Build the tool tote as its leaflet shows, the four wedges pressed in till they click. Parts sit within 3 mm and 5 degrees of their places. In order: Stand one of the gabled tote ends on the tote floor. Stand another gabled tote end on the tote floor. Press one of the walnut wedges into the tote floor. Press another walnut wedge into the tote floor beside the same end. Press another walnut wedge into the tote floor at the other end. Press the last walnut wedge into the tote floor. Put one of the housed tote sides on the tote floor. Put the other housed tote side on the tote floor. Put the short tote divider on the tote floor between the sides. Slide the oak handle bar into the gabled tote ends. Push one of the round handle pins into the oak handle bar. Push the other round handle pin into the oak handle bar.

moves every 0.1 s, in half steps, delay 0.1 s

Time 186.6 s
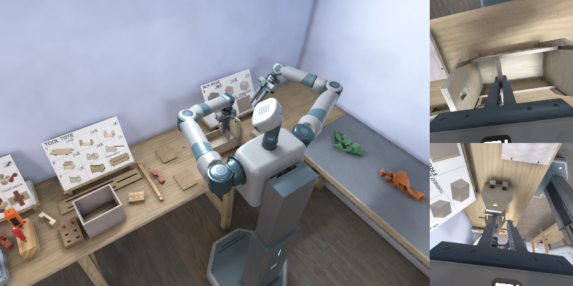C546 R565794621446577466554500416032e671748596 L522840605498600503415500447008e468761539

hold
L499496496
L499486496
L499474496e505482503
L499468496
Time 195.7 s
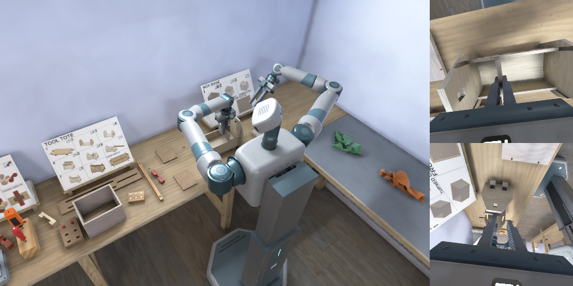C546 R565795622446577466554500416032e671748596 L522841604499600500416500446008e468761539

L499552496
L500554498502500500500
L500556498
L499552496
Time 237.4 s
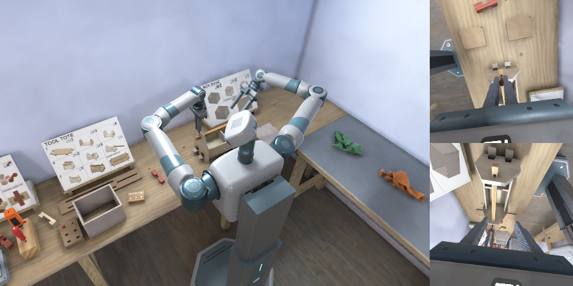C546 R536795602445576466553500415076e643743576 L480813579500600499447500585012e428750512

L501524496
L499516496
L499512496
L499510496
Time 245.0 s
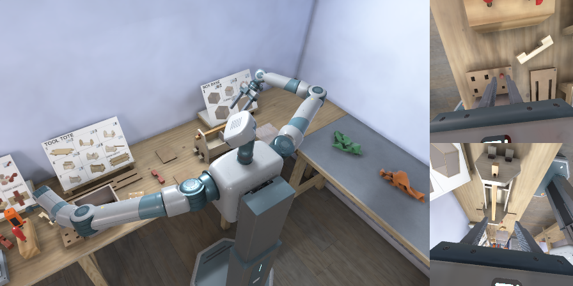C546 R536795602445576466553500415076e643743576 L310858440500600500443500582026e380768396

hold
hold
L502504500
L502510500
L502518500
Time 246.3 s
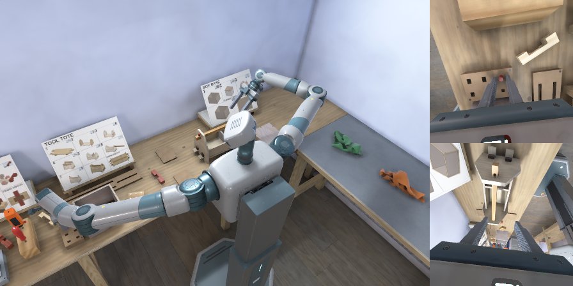C546 R536795602445576466553500415076e643743576 L310864441500600500443500582014e380770398

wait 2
L502494498
L502476498
L502456498
L502436500e500468490
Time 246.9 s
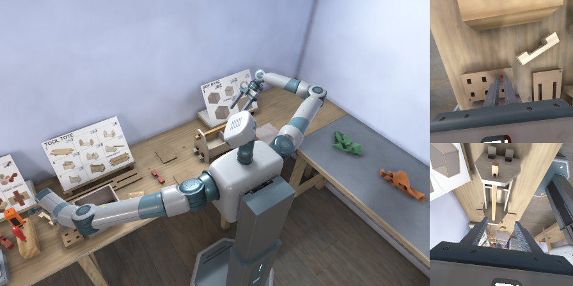C546 R536795602445576466553500415076e643743576 L310864441500600500443500582012e380770398

L504424499e499466488
L504394499
L504364499
L502340500
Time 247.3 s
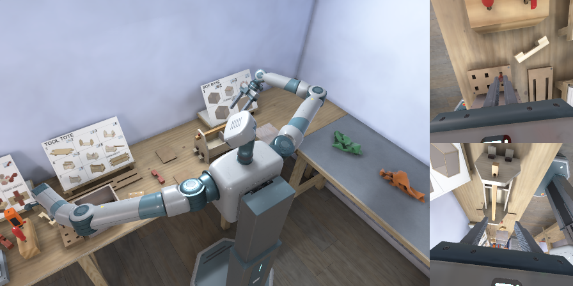C546 R536795602445576466553500415076e643743576 L310852441500600500443500582012e380765395

L504330499
L506330501
L512332506
L534344523498502500500e498454509
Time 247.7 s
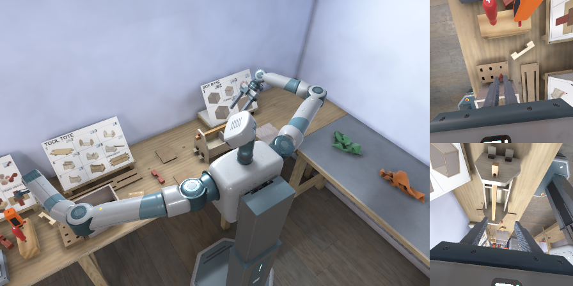C546 R536795602445576466553500415076e643743576 L310826441500600501443499582012e380758391

L561364544
L591404568
L616442585
L630474596
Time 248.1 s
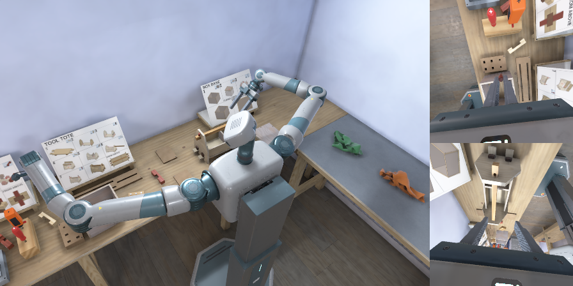C546 R536795602445576466553500415076e643743576 L318803447499600500444499583012e381751390

L636490601
L638498602
L638502604e490498537
L638502604e488490548
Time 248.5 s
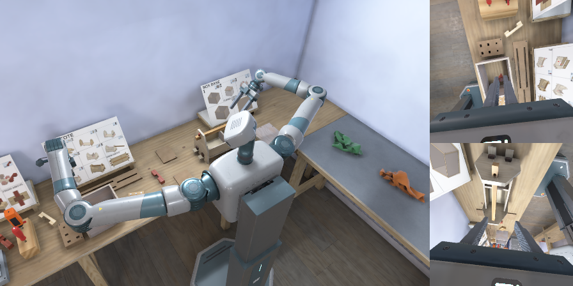C546 R536795602445576466553500415076e643743576 L339799463498600500444499583012e381751391

L640502604501502496500
L640500604
L640500604
L638502604
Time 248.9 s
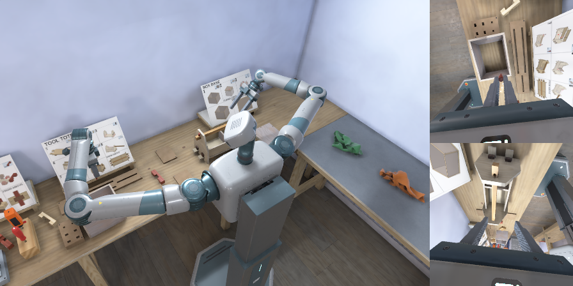C546 R536795602445576466553500415076e643743576 L361799480499600500444499583012e379750398

L638502604
L638502604e491490615
L638500602500502498500e496484620
L638500602
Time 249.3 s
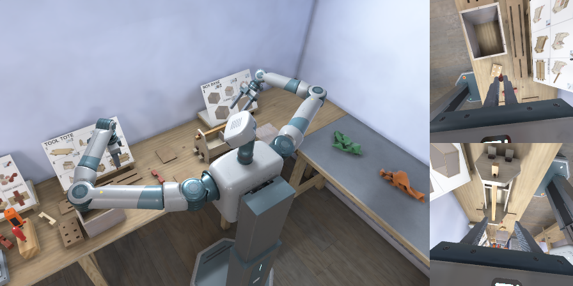C546 R536795602445576466553500415076e643743576 L383800497499600500444500583012e377749414

L636500601
L636498602
L636500601
L636500601e533488644
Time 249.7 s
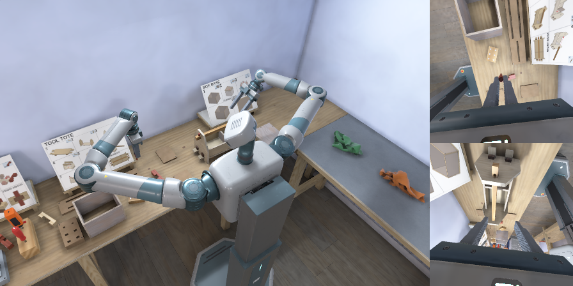C546 R536795602445576466553500415076e643743576 L408800516500600499445500584012e379746441

L634500601e543484646
L634498601502502500500
L633498599
L633498599
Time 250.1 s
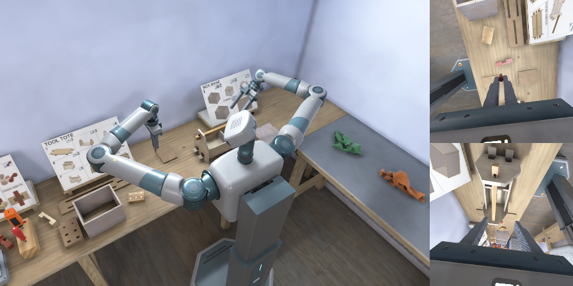C546 R536795602445576466553500415076e643743576 L427800531500600499445500584012e384744459

L633498599
L633500599e590490633
L633500599
L633500599
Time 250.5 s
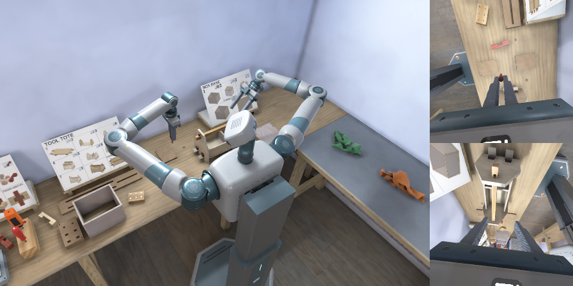C546 R536795602445576466553500415076e643743575 L449800548500600499446501584012e397743482

L633498599
L633498599502502500500
L633498599e632496603
L633500599e641492595
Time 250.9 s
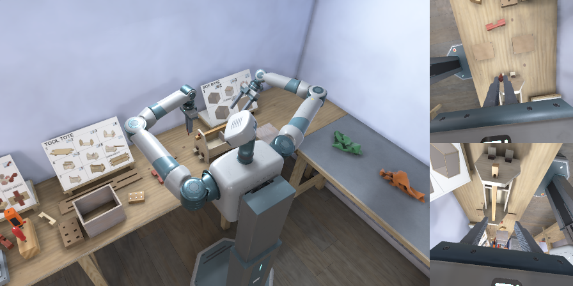C546 R536795602445576466553500415076e643743575 L474800567500600499446501584012e421742506

L626498594
L589498568
L547498535
L512498509
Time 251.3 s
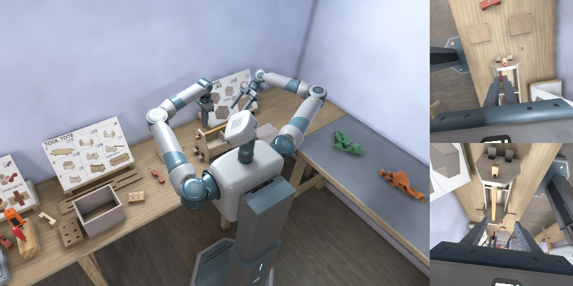C546 R537795602445576466553500415076e643743576 L493800582499600499447501585012e439741517

hold
hold
hold
hold
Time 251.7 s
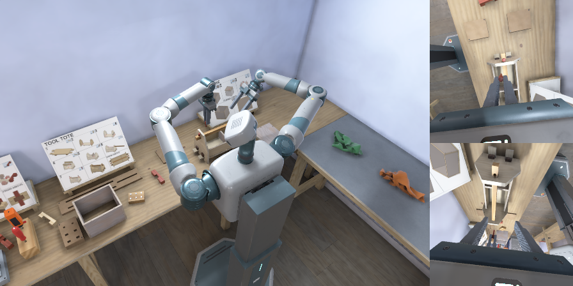C546 R536795602445576466553500415076e643743576 L493800582500600500447500585012e439741517

hold
L499498494
hold
hold
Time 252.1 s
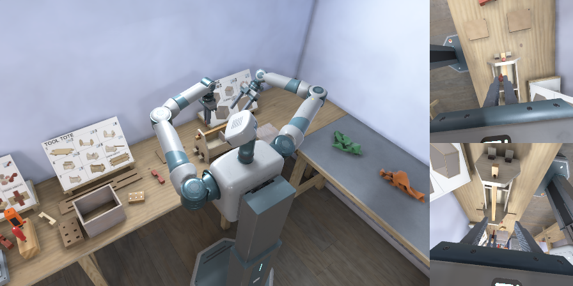C546 R537795602445576466553500415076e643743575 L494800582500600500447500585012e439741517

hold
hold
hold
B500498500
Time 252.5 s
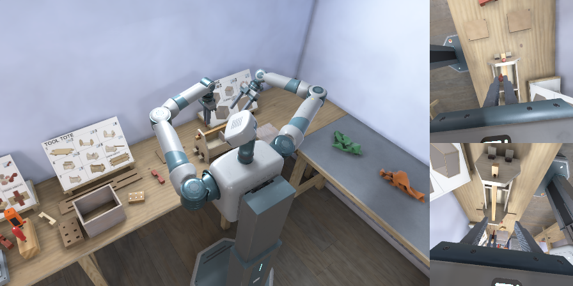C546 R536795602445576466553500415076e643743576 L494800582500600500447500585012e439741517

B500491500
B501480500
B501469500
B501460500
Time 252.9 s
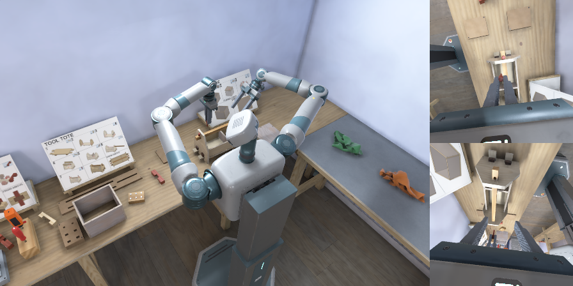C546 R539794604445577466553500415076e646743578 L497800584500600500447500585012e442741519

B501452500
B501446499
B502442499
B502441500
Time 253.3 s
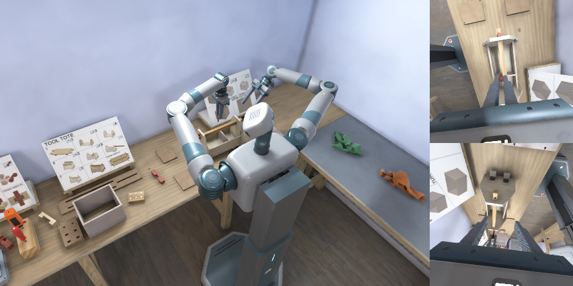C546 R558795617445576466553500415076e662743588 L515800597500600500447500585012e458741530

B502441500
B501444500
B501448499
B501454499
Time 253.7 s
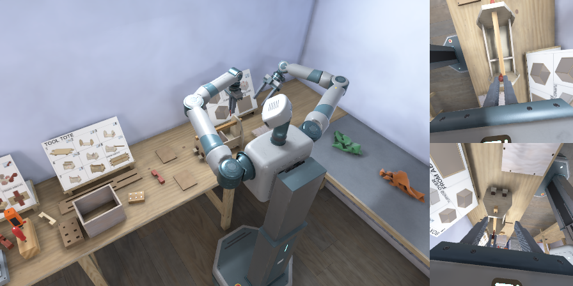C546 R577795631445576466553500415076e681743602 L534800611500600500447500585012e477741544

B501461500
B501471500
B501481500
hold
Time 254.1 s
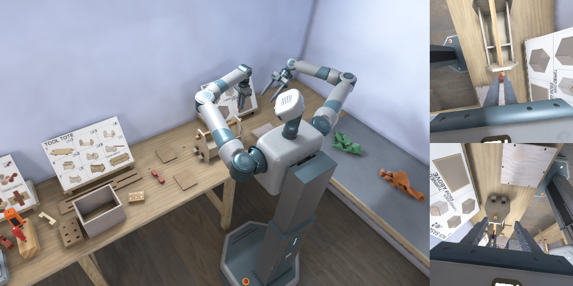C546 R589795640445576466553500415076e694743612 L547800620499600500447500585012e490741553

hold
hold
hold
hold
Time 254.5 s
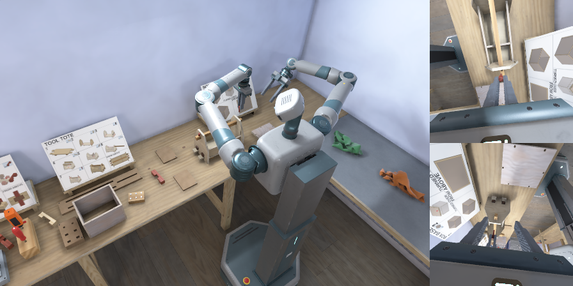C546 R589795639445576466553500415076e696743613 L546800620500600500447500585012e492741555

L506500501
hold
hold
hold
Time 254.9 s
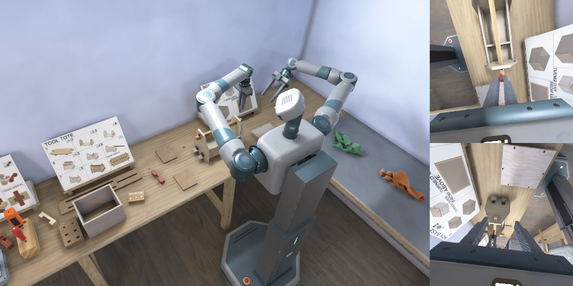C546 R590795640445576466553500415076e696743613 L547800620500600500447500585012e492741555

L490518492
L486538491
R502498498 L490544494
L498532498
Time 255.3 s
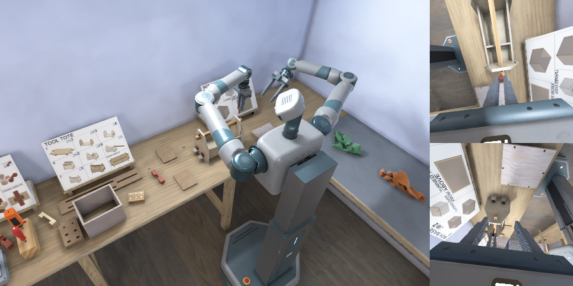C546 R590795640445576466553500415076e696743613 L545805619500600500447500585012e490744554

L506520501
L509514502
L508510500
hold
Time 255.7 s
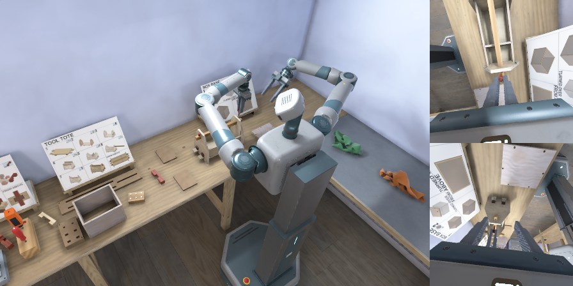C546 R590795640445576466553500415076e696743613 L546808620500600500447500585012e491745555

hold
hold
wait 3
L497496495
hold
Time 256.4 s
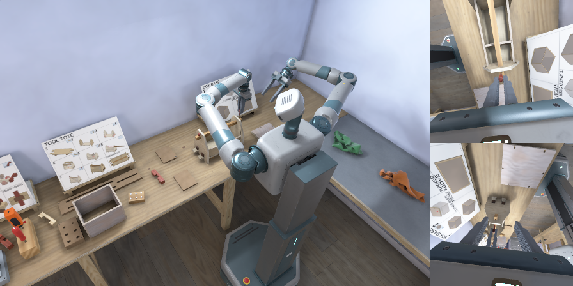C546 R590795640445576466553500415076e696743613 L547809620500600500447500585012e492746555

hold
hold
hold
L500512498
L502526500
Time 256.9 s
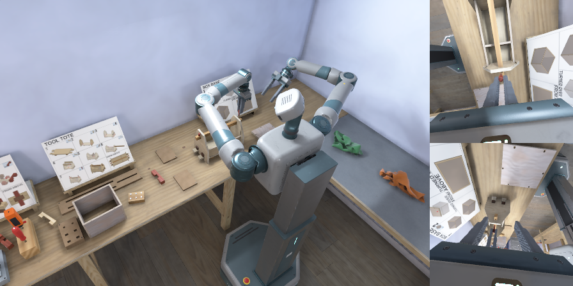C546 R590795640445576466553500415076e696743613 L546808620500600500447500585012e491746555

L502538500
L502538500
L502532498
L499526496
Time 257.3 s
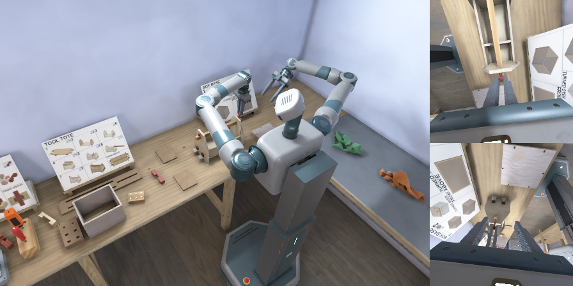C546 R590795640445576466553500415076e696743613 L547814621500600500447500585012e492749556

L499516496
L499512496
L499508496
L499508496
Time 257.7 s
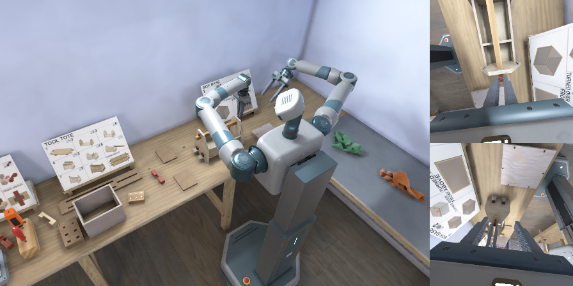C546 R590795640445576466553500415076e696743613 L547818621500600500447500585012e491752556

hold
hold
hold
hold
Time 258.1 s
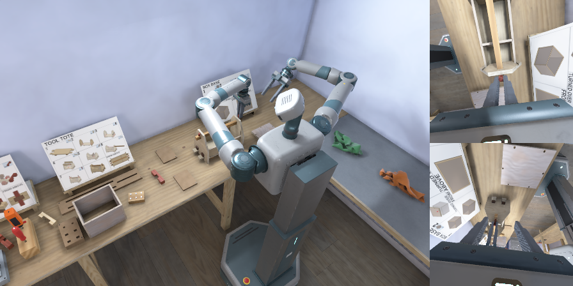C546 R590795640445576466553500415076e696743613 L547819621500600500447500585012e491752556

L502498498497500505500
L502498498496500509500
L503504497496500509500
L502510498
L499516496502500498500e498506498
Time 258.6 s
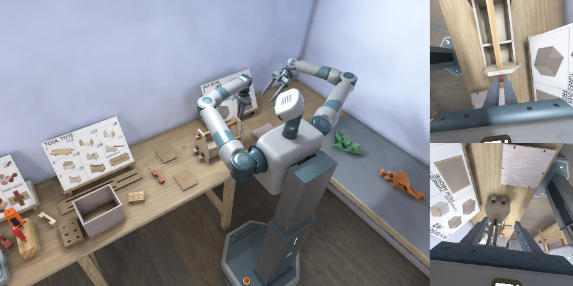C546 R590795640445576466553500415076e696743613 L547819621496600498447500585012e494752557

L497518495506500490500e480512492
L495522495e480518492
L497522497
L501520496
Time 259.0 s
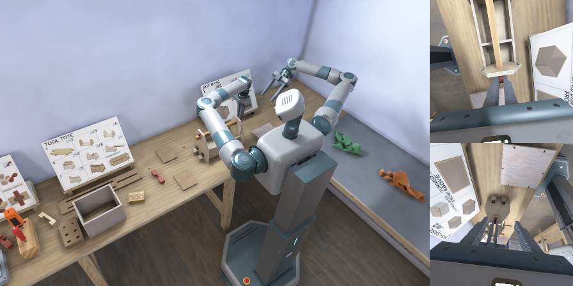C546 R590795640445576466553500415076e696743613 L547822621499600500447500585012e492753556

L502514498500500500514
hold
hold
hold
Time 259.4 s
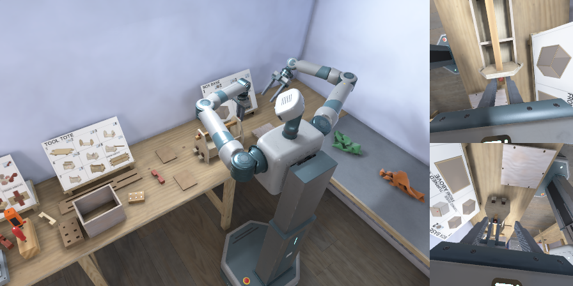C546 R590795640445576466553500415076e696743613 L547825621500600500447500585026e491755556

L499494496
L500468498
L502436498
L503410497502498500500
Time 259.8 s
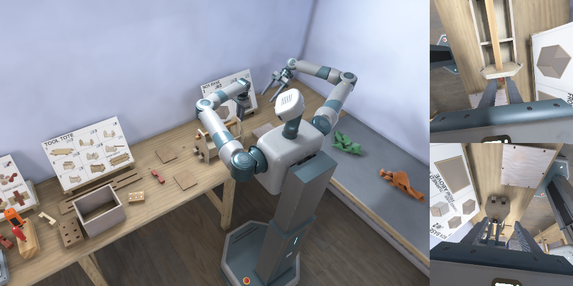C546 R590795640445576466553500415076e696743613 L547824621500600500447500585026e492755556

L503402493502494500540
L496410474500480500540
L485422454500462500540e471452480
L476442432500446500523e450460468
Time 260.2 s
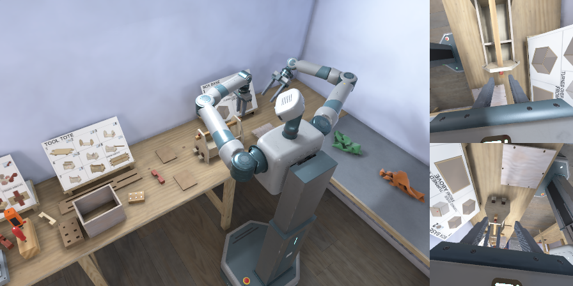C546 R590795640445576466553500415076e696743613 L547810620500600501444499583057e491747555

L471458416500434498500e441468464
L469470409500430498500e438476461
L469476407498426498500e437480457
L471478408498426498500
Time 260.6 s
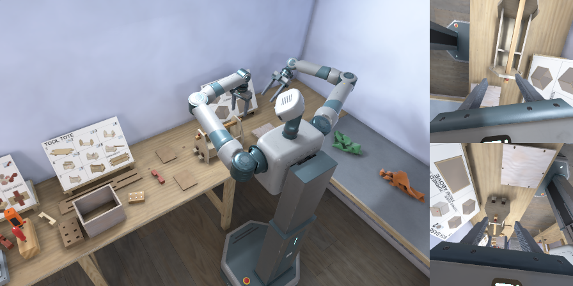C546 R590795640445576466553500415076e696743613 L542801607500600501417499555080e479739547

L471478408498426498500
L469478409498426500500
L469478407498426500500
L469478407498426500500
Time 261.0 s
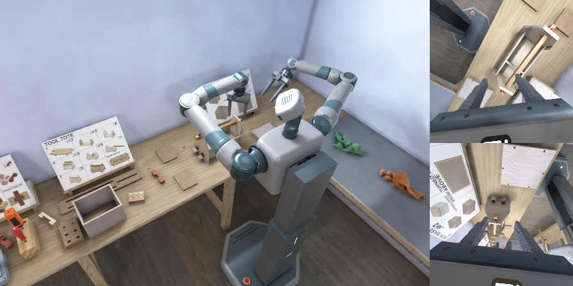C546 R590795640445576466553500415076e696743613 L538798594500600501402500522080e471737541

L470478412498430498500
L479484435498450498500
L488490464498472498500
hold
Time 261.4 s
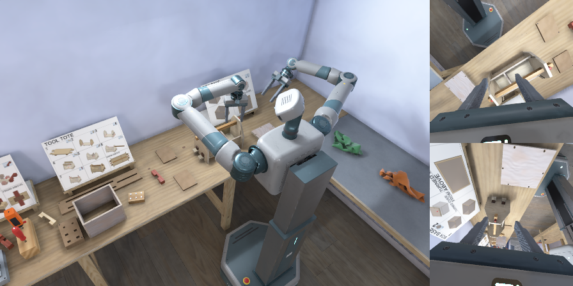C546 R590795640445576466553500415076e696743613 L533795580500600501402500483080e463733533

hold
hold
hold
hold
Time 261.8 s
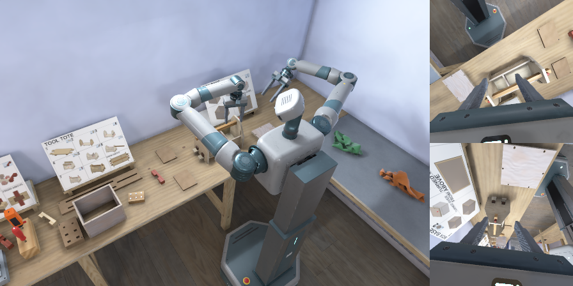C546 R590795640445576466553500415076e696743613 L533795579500600500402500478080e462732532

hold
hold
hold
hold
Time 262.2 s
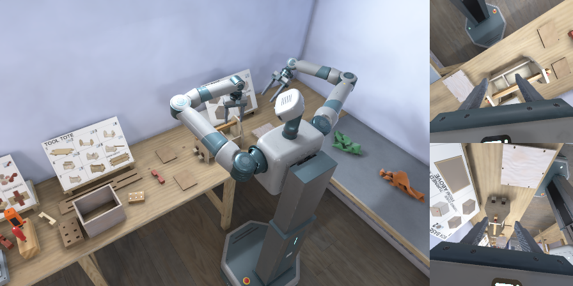C546 R590795640445576466553500415076e696743613 L533794579500600500402500478080e462732532

hold
hold
hold
hold
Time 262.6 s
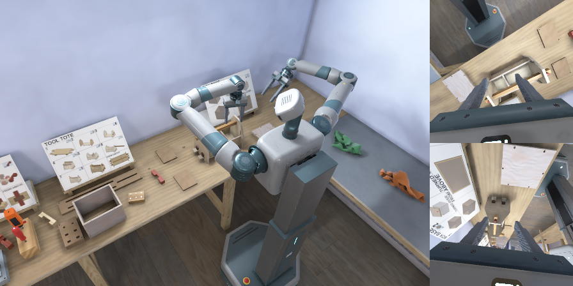C546 R590795640445576466553500415076e696743613 L533795579500600500402500478080e462732532

hold
hold
hold
hold
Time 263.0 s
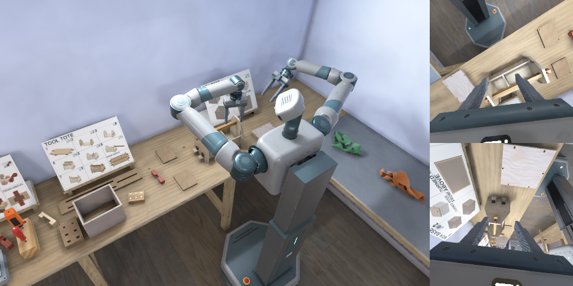C546 R590795640445576466553500415076e696743613 L533795579500600500402500478080e462732532

done
